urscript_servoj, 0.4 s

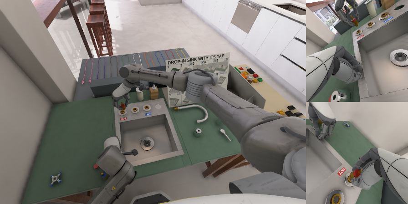R joints 65 19 -67 65 99 -62 -59, 650 56 929, -1 0 -100, -27 96 1, 16, tips 16 33 134, 26 65 135, 7 65 135, -11 47 60. L joints -2 16 -52 121 -26 -90 63, 411 104 870, 0 0 -100, -98 -22 0, 5, tips 17 -40 135, 26 -61 135, 6 -61 135, -11 -43 72. Torso joints 866. Base. Head -12 50. Camera 129 -16 1560, 63 -13 -77, -21 -98 0
servoj([1.1344, 0.3331, -1.1616, 1.1379, 1.7321, -1.0780, -1.0349]) # right
rq_move(215) # right
set_thumb([0.016, 0.033, 0.134]) # right
set_index([0.026, 0.065, 0.135]) # right
set_middle([0.007, 0.065, 0.135]) # right
set_ring([-0.011, 0.047, 0.060]) # right
servoj([-0.0429, 0.2841, -0.9147, 2.1078, -0.4473, -1.5749, 1.0974]) # left
rq_move(244) # left
set_thumb([0.017, -0.040, 0.135]) # left
set_index([0.026, -0.061, 0.135]) # left
set_middle([0.006, -0.061, 0.135]) # left
set_ring([-0.011, -0.043, 0.072]) # left
set_torso([0.866])
set_base([0.000, 0.000, 0.0000])
set_head([-0.2098, 0.8721])

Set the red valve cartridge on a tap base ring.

servoj([1.1316, 0.2594, -1.1542, 1.0147, 1.7244, -1.0727, -1.1038]) # right
rq_move(251) # right
set_thumb([0.016, 0.049, 0.129]) # right
set_index([0.024, 0.056, 0.132]) # right
set_middle([0.007, 0.058, 0.132]) # right
servoj([-0.0460, 0.2871, -0.9168, 2.0964, -0.4518, -1.5622, 1.1042]) # left
rq_move(241) # left
set_thumb([0.017, -0.040, 0.134]) # left
set_index([0.026, -0.061, 0.136]) # left
set_base([0.000, 0.000, -0.0004])
set_head([-0.2124, 0.8698])
